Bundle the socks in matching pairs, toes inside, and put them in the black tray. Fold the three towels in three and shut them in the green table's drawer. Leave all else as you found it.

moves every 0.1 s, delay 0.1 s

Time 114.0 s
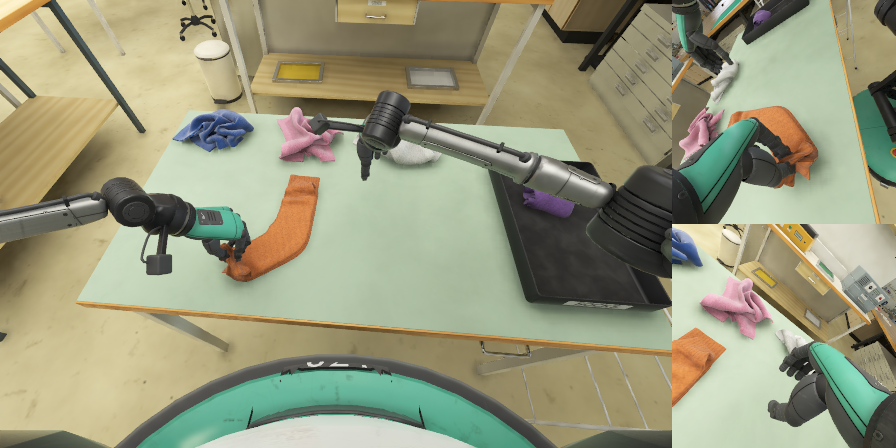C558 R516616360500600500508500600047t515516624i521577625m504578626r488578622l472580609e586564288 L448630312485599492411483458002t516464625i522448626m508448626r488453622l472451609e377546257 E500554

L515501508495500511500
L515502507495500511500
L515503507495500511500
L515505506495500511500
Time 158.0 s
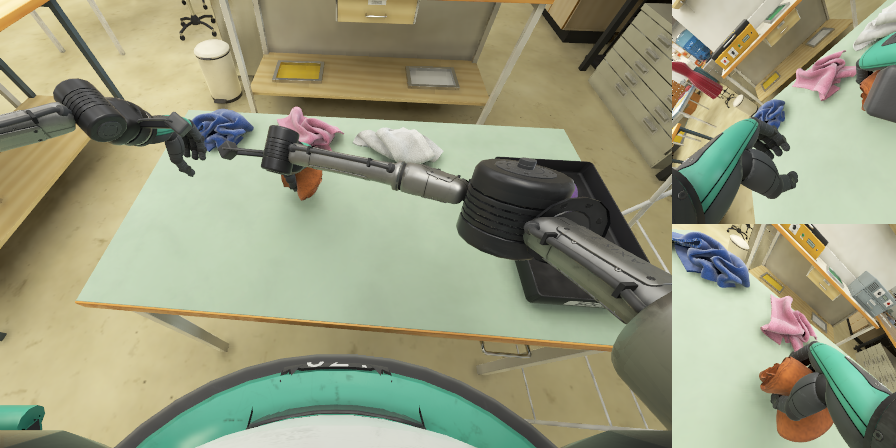C558 R477625360500600502510498599022t516527624i521564625m504565625r487560622l472561610e551566295 L425609355500600500487500401032t515477624i521430625m504430625r488429622l473428609e378539261 E500554

R519479495
R522481495
R523485495
R521488495
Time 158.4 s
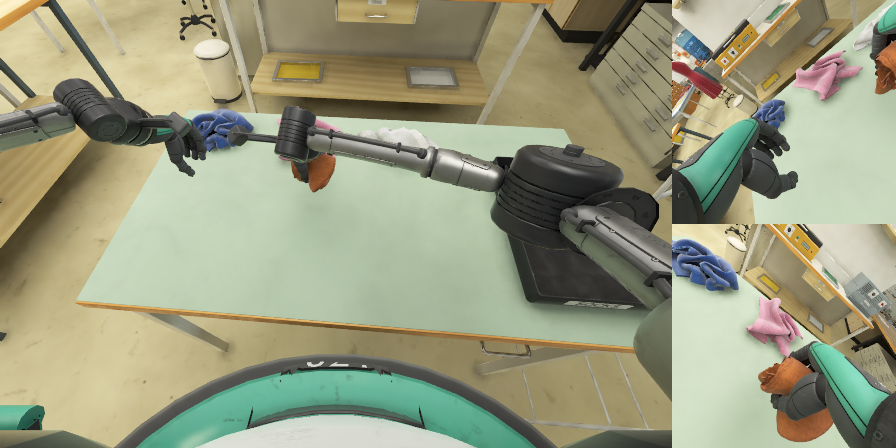C558 R486617358500600502510498599022t516527624i521564625m504565625r487560622l472561610e562563296 L425609355500600500487500401032t515477624i521430625m504430625r488429622l473428609e378539261 E500554

R517491495
R514494496
R509497498
hold
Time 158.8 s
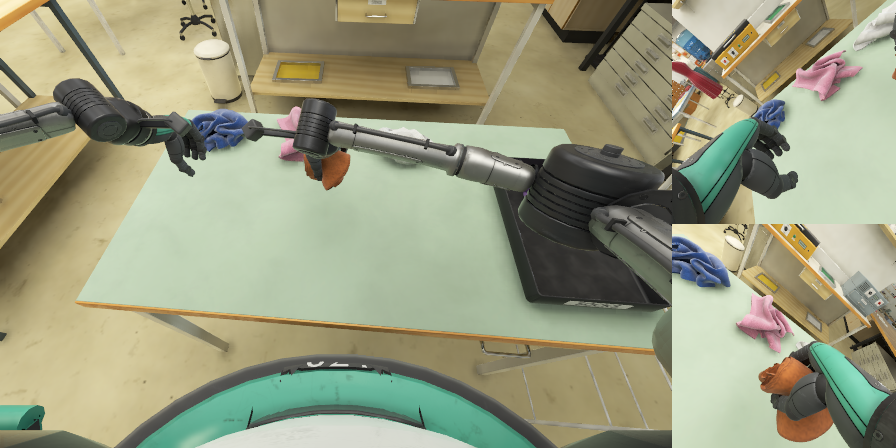C558 R492615356500600502510498599022t516527624i521564625m504565625r487560622l472561610e568563295 L425609355500600500487500401032t515477624i521430625m504430625r488429622l473428609e378539261 E500554

hold
hold
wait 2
R508499497
R518499493
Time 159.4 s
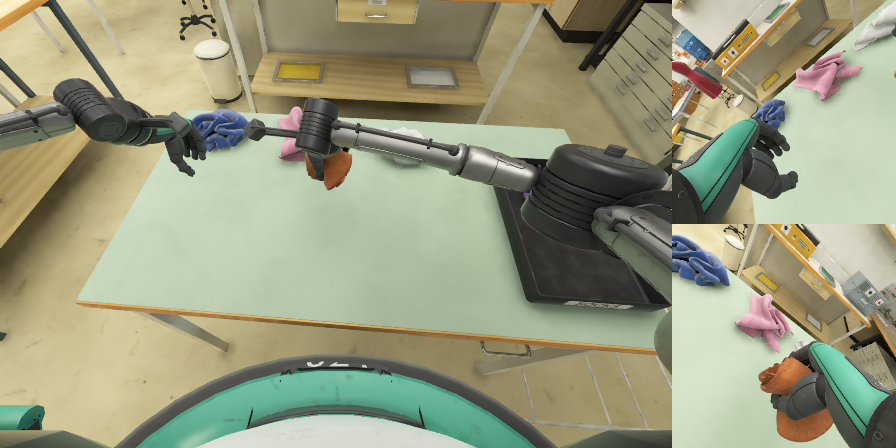C558 R492615356500600502510498600022t516527624i521564625m504565625r487560622l472561610e569563295 L425609355500600500487500401032t515477624i521430625m504430625r488429622l473428609e378539261 E500554

R527500490e528498493
R533500488e533496491
R538499487
R541500485499500500500
